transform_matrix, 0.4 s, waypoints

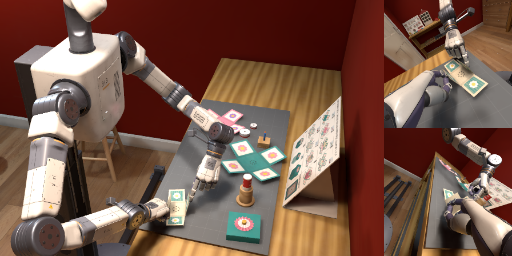R 299 -96 11, 9 24 -97, 33 91 26, 0, tips 33 78 95, 28 109 121, 6 40 64, -10 38 58, -22 37 54. L 408 50 55, -21 0 -98, 0 100 0, 0, tips 33 -78 94, 28 -109 122, 5 -40 64, -10 -38 58, -22 -37 55. Base. Camera 681 -1124 1123, -21 81 -55, 97 25 1
right matrix: -0.939 0.332 0.089 0.299 0.343 0.908 0.241 -0.096 -0.001 0.257 -0.966 0.011; gripper: 0.000; thumb: 0.033 0.078 0.095; index: 0.028 0.109 0.121; middle: 0.006 0.040 0.064; ring: -0.010 0.038 0.058; little: -0.022 0.037 0.054
left matrix: -0.978 0.001 -0.209 0.408 0.002 1.000 -0.003 0.050 0.209 -0.004 -0.978 0.055; gripper: 0.000; thumb: 0.033 -0.078 0.094; index: 0.028 -0.109 0.122; middle: 0.005 -0.040 0.064; ring: -0.010 -0.038 0.058; little: -0.022 -0.037 0.055
base: 0.000 0.000 0.000

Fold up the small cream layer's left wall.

right matrix: -0.940 0.328 0.094 0.301 0.341 0.908 0.244 -0.095 -0.006 0.261 -0.965 0.004; ring: -0.010 0.038 0.059
left matrix: -0.980 0.000 -0.201 0.381 0.001 1.000 -0.005 0.043 0.201 -0.005 -0.980 0.035; thumb: 0.033 -0.079 0.095; index: 0.028 -0.110 0.122; ring: -0.010 -0.037 0.059; little: -0.022 -0.037 0.056
